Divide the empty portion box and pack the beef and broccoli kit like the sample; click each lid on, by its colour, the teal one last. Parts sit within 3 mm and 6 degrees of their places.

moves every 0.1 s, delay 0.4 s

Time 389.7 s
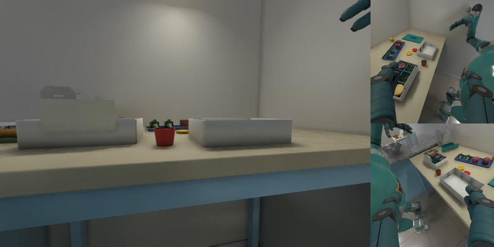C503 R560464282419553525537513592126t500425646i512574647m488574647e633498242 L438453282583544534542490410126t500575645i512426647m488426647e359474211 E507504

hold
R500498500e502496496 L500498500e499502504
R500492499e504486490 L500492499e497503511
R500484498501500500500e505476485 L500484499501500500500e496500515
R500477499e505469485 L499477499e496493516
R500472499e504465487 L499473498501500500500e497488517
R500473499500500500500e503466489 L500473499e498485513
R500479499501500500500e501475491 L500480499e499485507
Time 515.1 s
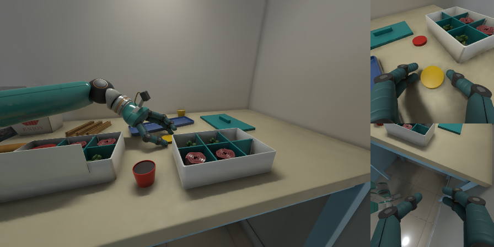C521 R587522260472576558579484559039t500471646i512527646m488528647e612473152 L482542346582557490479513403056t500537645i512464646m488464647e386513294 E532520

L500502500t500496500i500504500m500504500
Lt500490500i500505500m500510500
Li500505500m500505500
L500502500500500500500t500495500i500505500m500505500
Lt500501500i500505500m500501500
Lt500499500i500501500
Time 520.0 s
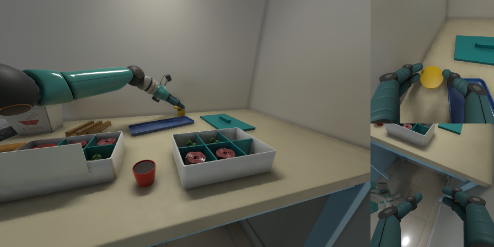C521 R592525255471577557578485560039t500471646i512527646m488528647e618475147 L492535402565556552553515417040t500529645i512474646m488469647e419507308 E532520

L500502500500500500500t500499500m500502500
Lt500502500i500498500m500499500
Lt500504500i500497500m500498500
Lt500505500i500495500m500497500
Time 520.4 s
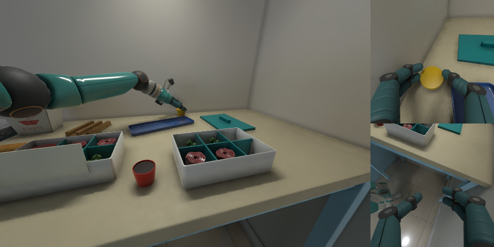C521 R592525254471576557578484560039t500471646i512527646m488528647e618475147 L493537404564555553554516417039t500528645i512474646m488469647e420507307 E532520

Lt500505500i500495500m500496500
Li500495500m500498500
Li500496500m500501499
L500499500
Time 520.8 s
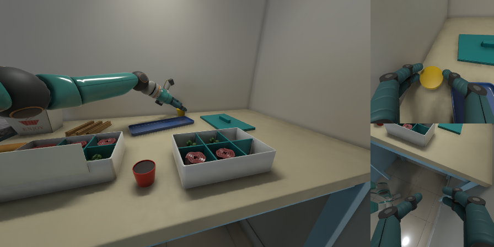C521 R592525255471577557578485560039t500471646i512527646m488528647e618475147 L493538404564555553554516417044t500531645i512473646m488466647e420508307 E532520

L500496500m500501500
L499494500500501500500t500496500i500504500m500504500
L497493499502503503500t500488500i500511500m500512500
L496496498503505506500i500512500m500512500
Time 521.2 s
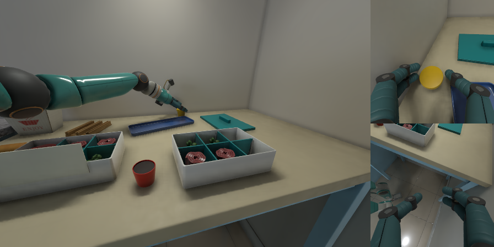C521 R592525255471577557578485560039t500471646i512527646m488528647e618475147 L493538404564555553554516417051t500534645i512467646m488465647e420508307 E532520

L497498499502504504500t500490500i500510500m500511500
Lt500497500i500502500m500502500
Lt500498500i500502500m500502500
Lt500498500m500502500
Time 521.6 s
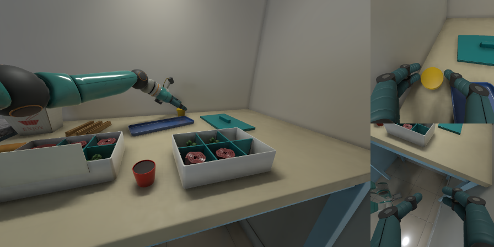C521 R592525255471577557578485560039t500471646i512527646m488528647e618475147 L493535403564556552551519416037t500527645i512473646m488472647e419506308 E532520

Li500502500m500503500
L500503500t500496499i500503499m500503499
L500506500t500500501i500501500m500501500
L500508499500500501500t500501500
L500511499
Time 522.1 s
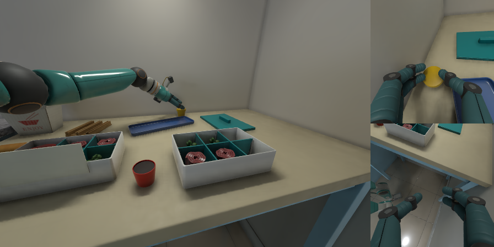C521 R592525255471577557578485560039t500471646i512527646m488528647e618475147 L492535403564557551548521415023t500520645i512480646m488480647e419506308 E532520

L500514499
L500517500t500503501
Lm500501501
Lt500503501m500500501
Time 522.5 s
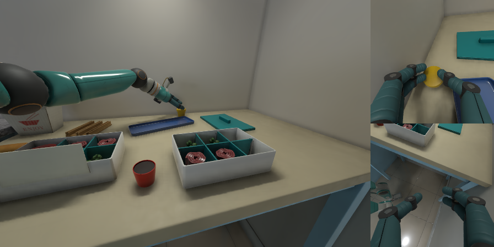C521 R587522260472576558579484559039t500471646i512527646m488528647e612473153 L490533410565556551547522415020t500518645i512481646m488481646e416504316 E532520

Lt500499500i500503500m500502500
Lt500495499i500505499m500505499
L499517500
L499518500
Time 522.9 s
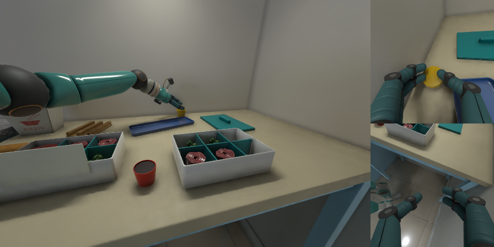C520 R587523260472576558579485559039t500471646i512527646m488528647e612473153 L490533411565555551548523415020t500518644i512481646m488480646e416504316 E532520

L499520499t500500501
L498522498t500503501i500499500m500504500
L498524498t500505501m500503500
Lt500505502i500498501
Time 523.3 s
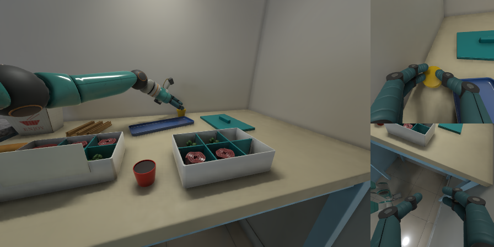C520 R587523260471576558579485559039t500471646i512527646m488528647e612473153 L490534411565555552548523415013t500513643i512485645m488480646e416504316 E532520

Lt500506502i500498501
Lm500502501
L498523498
L498522498i500499500
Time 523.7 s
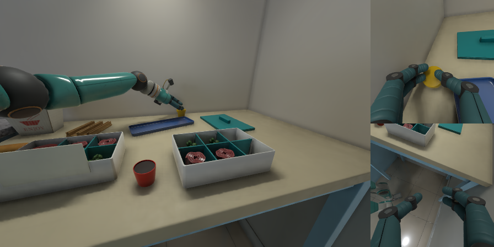C520 R587523260471576558579485559039t500471646i512527646m488528647e612473153 L490534411566554552547524415014t500513643i512484646m488480645e416505316 E532520

L498516498
L499509499t500507503i500499500
L499502499
L499497499i500499500
L499496500t500508502i500495501m500497501
L500497500t500514501i500488501m500489501
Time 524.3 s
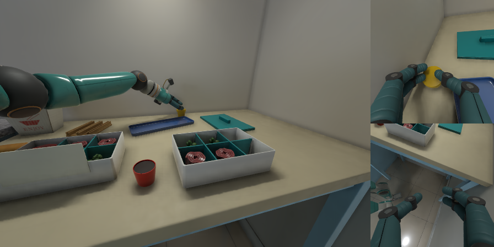C521 R592525255471577557578485560039t500471646i512527646m488528647e618475148 L492536404564556552548524416016t500514643i512482646m488480646e419507308 E532520

Lt500517500i500483500m500484500
Lt500514500m500486500
hold
hold
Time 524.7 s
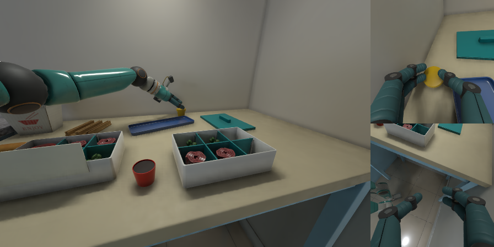C521 R592524254471576558578484560039t500471646i512527646m488528647e618474147 L492534403564557551548522415029t500524646i512477647m488477647e419505308 E532520

hold
hold
hold
hold
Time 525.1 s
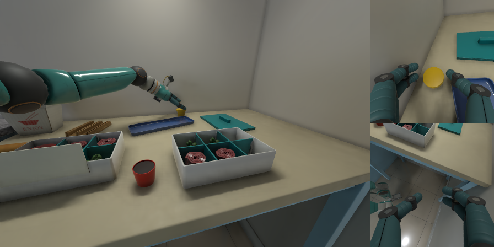C521 R592524255471576558578484560039t500471646i512527646m488528647e618475147 L492534403564557551548522415056t500537646i512464647m488464647e419505308 E532520

hold
L500504500
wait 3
L500503500498500502500
L501505500496500504500
L502506501494499505500
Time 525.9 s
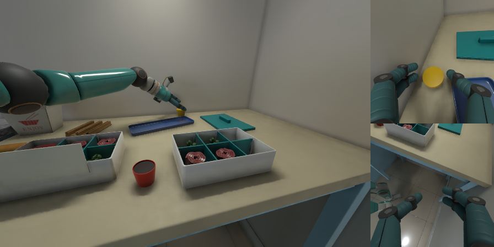C521 R592525255471576558578484560039t500471646i512527646m488528647e618475147 L492535403564557551548522415056t500537646i512464647m488464647e419506308 E532520

L502507501492498506500
L502507501493498507500
L502505501494499506500
L502504502495499505500
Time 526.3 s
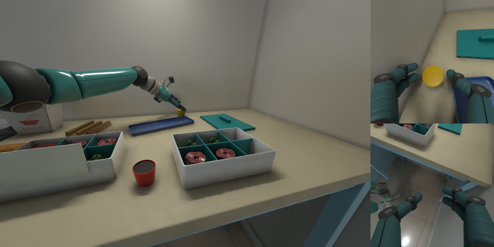C521 R592525255471576558578484560039t500471646i512527646m488528647e618475147 L492536403562561549547520414056t500537646i512464647m488464647e421504309 E532520

L502503502495499504500
L502502501495499504500
L501502500496499504500
hold
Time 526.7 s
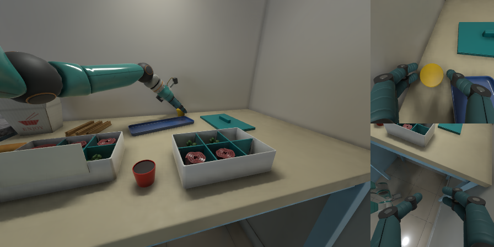C521 R592525255471576557578484560039t500471646i512527646m488528647e618475147 L493538404555571544548516414056t500538646i512464647m488464647e427500312 E532520

hold
hold
hold
hold
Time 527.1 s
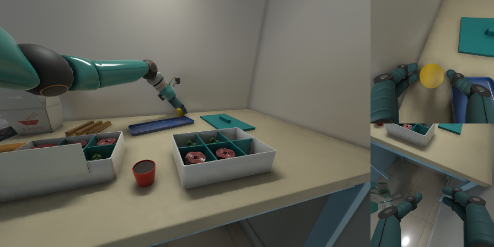C521 R592525255471576557578484560039t500471646i512527646m488528647e618475147 L493539404551577540548513413056t500538646i512464647m488464647e431498313 E532520

L500499501
hold
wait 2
L501499500
L501498500
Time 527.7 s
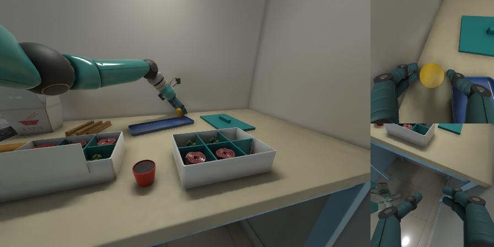C521 R592525255471576557578484560039t500471646i512527646m488528647e618475147 L493539404551577540549513414056t500538646i512464647m488464647e431497314 E532520

hold
hold
Lt500496500i500504500m500505500
Lt500495500i500505500
Lt500495500i500505500m500506500
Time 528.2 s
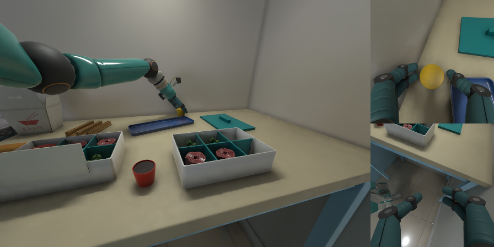C521 R592525255471577557578484560039t500471646i512527646m488528647e618475147 L494539404551577540549513414056t500538646i512464647m488464647e432497314 E532520

Lt500494500i500505500m500506500
Lt500494500i500505500m500506500
Lt500497499i500501500m500502499
Lt500497499i500501500m500503499
Lt500495499i500502500m500506499
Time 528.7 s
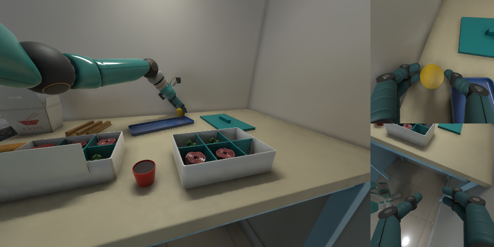C521 R592525255471576557578484560039t500471646i512527646m488528647e618475147 L493539404551577540549513414046t500532646i512469647m488469647e431497314 E532520

Lm500506499
Lt500496499
hold
L500499500
L500492500
L500482500
L500470499
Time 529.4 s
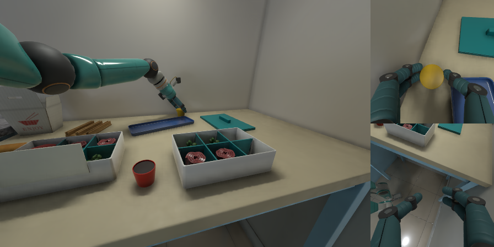C521 R592525255471576557578485560039t500471646i512527646m488528647e618475147 L493539404551577540549513414042t500530646i512473647m488469647e431497314 E532520

L501463497
L505461488500502500500e490483502
L510466477499504500500e485488500
L516480465500505500500e482498497
